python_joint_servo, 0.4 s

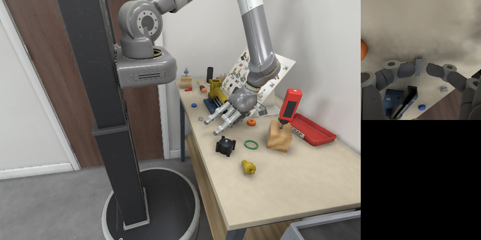R joints -16 58 -42 122 50 57 75, 398 -106 844, -20 20 -96, -95 -27 14, 17, tips 0 -21 158, 30 119 162, 0 19 160, -30 125 157. Torso joints 860. Base. Camera 2 -681 1295, 23 81 -54, 96 -28 -1
arm.servo_j([-0.276, 1.011, -0.730, 2.135, 0.866, 0.991, 1.302])
arm.gripper.move(0.017)
arm.move_thumb(0.000, -0.021, 0.158)
arm.move_index(0.030, 0.119, 0.162)
arm.move_middle(0.000, 0.019, 0.160)
arm.move_ring(-0.030, 0.125, 0.157)
torso.move(0.860)
base.move(0.000, 0.000, 0.000)

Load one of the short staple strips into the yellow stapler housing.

arm.servo_j([-0.266, 1.038, -0.707, 2.130, 0.909, 0.967, 1.287])
arm.move_index(0.030, 0.124, 0.157)
